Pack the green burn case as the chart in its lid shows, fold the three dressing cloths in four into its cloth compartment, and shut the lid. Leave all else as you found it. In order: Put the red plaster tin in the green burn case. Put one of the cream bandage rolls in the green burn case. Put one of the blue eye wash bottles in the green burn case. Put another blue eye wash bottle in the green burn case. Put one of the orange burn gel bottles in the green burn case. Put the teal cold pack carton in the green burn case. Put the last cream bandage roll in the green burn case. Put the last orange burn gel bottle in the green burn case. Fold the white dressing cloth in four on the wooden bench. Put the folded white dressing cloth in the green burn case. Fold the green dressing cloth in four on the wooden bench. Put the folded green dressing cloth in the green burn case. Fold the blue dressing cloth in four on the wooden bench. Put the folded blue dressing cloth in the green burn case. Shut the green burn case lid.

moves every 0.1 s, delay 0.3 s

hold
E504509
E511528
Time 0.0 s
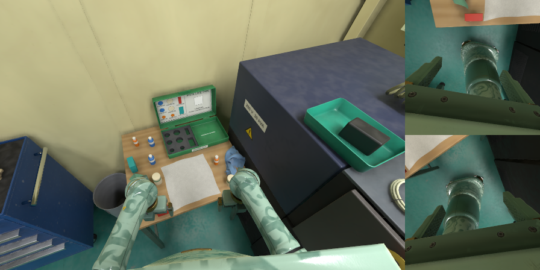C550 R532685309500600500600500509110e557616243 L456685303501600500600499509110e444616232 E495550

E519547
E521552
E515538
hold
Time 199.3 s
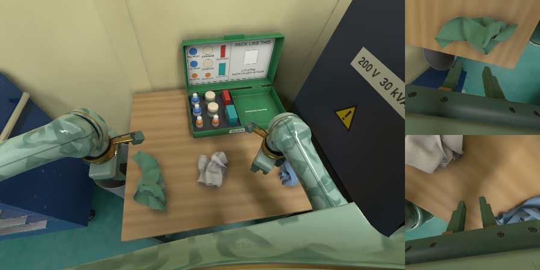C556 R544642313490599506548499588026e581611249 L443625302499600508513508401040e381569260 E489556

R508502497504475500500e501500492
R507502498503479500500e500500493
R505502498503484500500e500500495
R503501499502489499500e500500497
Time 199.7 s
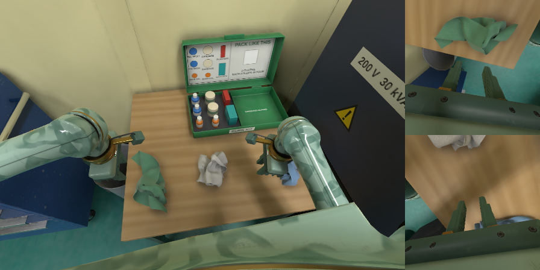C556 R548643312486599506508495600026e581611245 L443624302499600508513508401040e381569260 E489556

R502500499
R501500500500498500500
hold
R500499500
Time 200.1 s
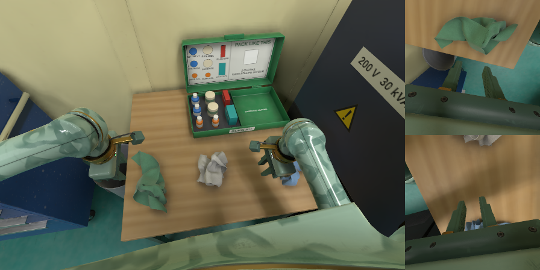C556 R550644311485599507487491599026e581611243 L443624302499600508513508401040e381569260 E489556

hold
L502501500
L506503500500499500500
L513506501499498499500
L521509503499498499500
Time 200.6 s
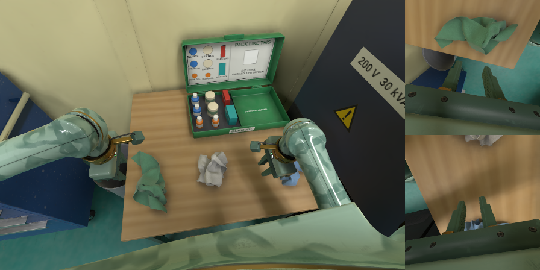C556 R550644311485599506486491599026e582611243 L443625302499600508513508401040e381569260 E489556

L529513504498497499497
L537517504498496499500
L541519504498496498500
L542519504498496498500
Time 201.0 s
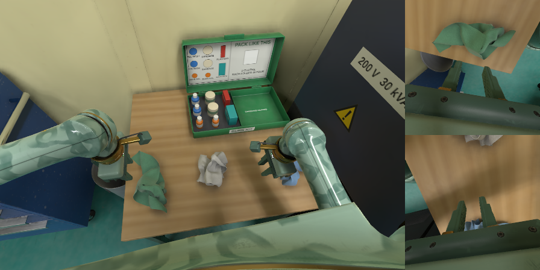C556 R550644311485599506486491599026e582611243 L448627303500600507516507401040e385571263 E489556

L541519505498495498500
L540518505498495498500
L538518504499496498500
L534518504499498499500
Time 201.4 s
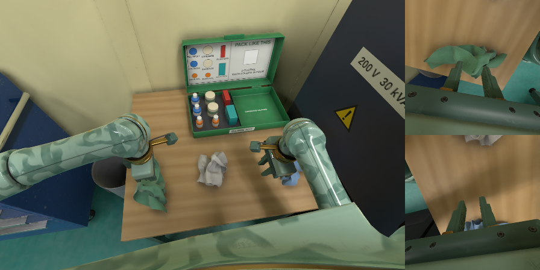C556 R550644311485599506486491599026e582611243 L464635305501600504521503402037e398577271 E489556

L531517504499499499500
L526516504500499499500
L524516503
L522516502
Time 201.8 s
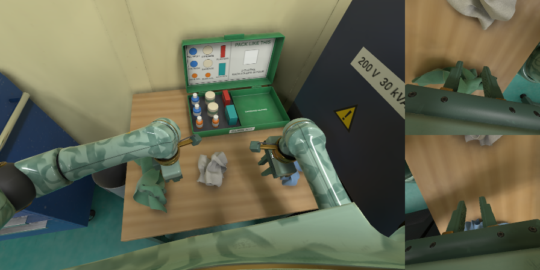C556 R550644311485599506486491599026e582611243 L481643307503600501527500404037e415584277 E489556

L521514503
L519513503
L516511502
L510507502
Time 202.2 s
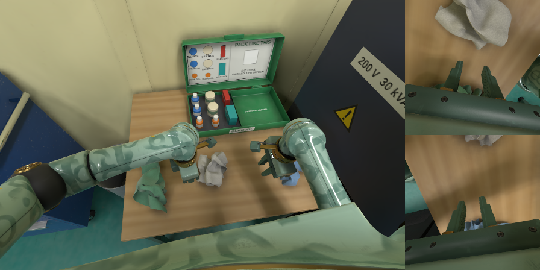C556 R550644311485599506486491599026e582611243 L490649308503600501528500404037e423587277 E489556

L506504501
hold
hold
hold
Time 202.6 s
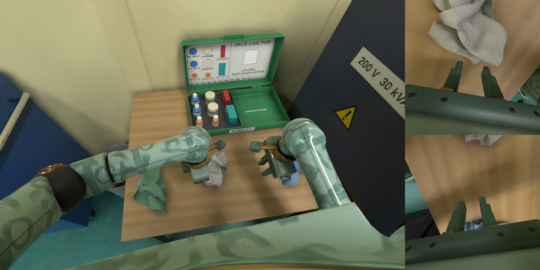C556 R550644311485599506486491599026e582611243 L496654309503600501528500404037e430588278 E489556

L501502500500501500500
L501505500500503500500
L502509500500505500500
L502512500500507500500
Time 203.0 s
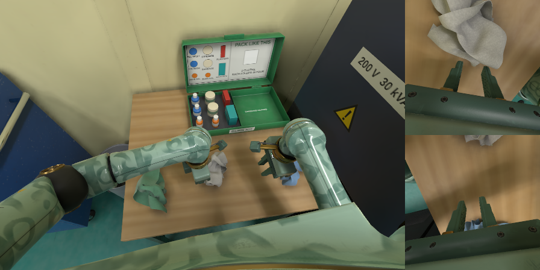C556 R550644311485599506486491599026e582611243 L497655310503600501527500404037e431589277 E489556

L502514501500508500500
L501513501501507500500
L501511500501505500500
L501508500
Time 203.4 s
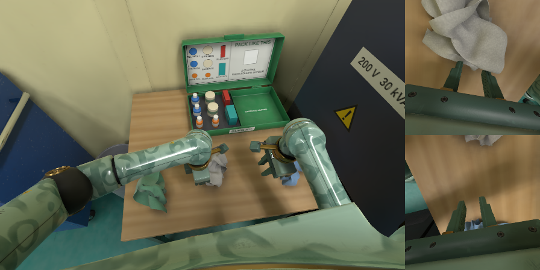C556 R550644311485599506486491599026e582611243 L498660310503600500518500402037e433590277 E489556

L500506500500501500500
L500504500
L500503500
hold
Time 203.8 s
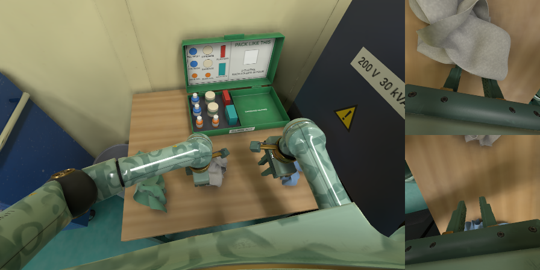C556 R550644311485599506486491599026e582611243 L498663310503600501514501401037e435591276 E489556

hold
hold
L500501500500500500495
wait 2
L500501499499500500497
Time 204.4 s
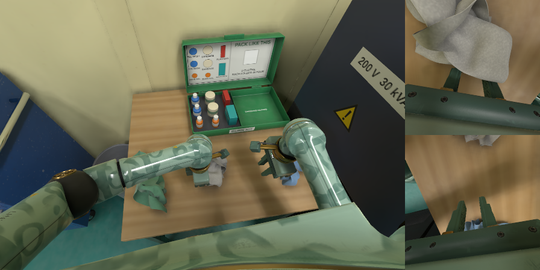C556 R550644311485599506486491599026e582611243 L499664310503600501514501401037e435591276 E489556

hold
hold
L499501499500500500497
hold
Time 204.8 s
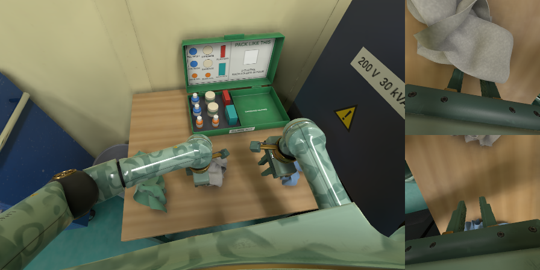C556 R550644311485599506486491599026e582611243 L499664310504600501513500401029e435591276 E489556

hold
L500501500500500500495
hold
L499501499499500500497
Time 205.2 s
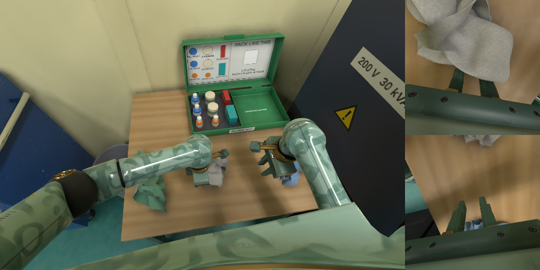C556 R550644311485599506486491599026e582611243 L499664310504600501513501401026e435591276 E489556

hold
hold
L500501500500500501497
hold
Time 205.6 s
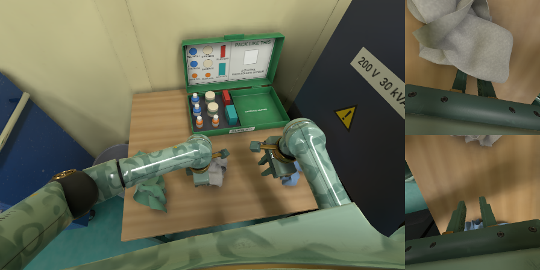C556 R550644311485599506486491599026e582611243 L499664310504600501513500401019e435591276 E489556

hold
L499501499500499500494
hold
hold
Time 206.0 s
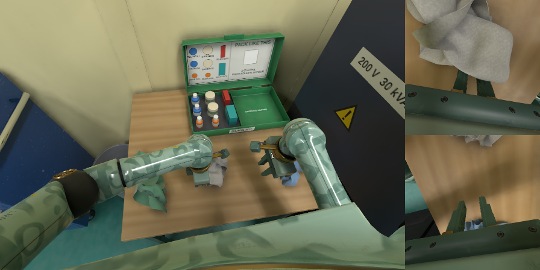C556 R550644311485599506486491599026e582611243 L499664310503600501513500401017e435591276 E489556

L499502500500500500497
L499501500500500500497
L499501499499500500497
hold
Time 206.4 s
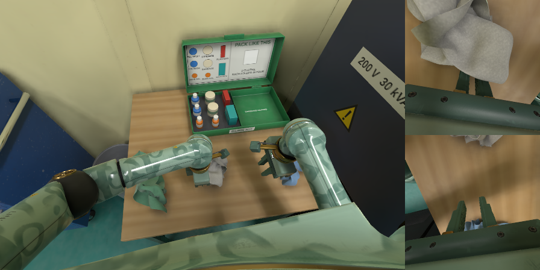C556 R550644311485599506486491599026e582611243 L499664310503600501514501401011e435591276 E489556

hold
L499502500500500500505
L499502500500500500495
hold
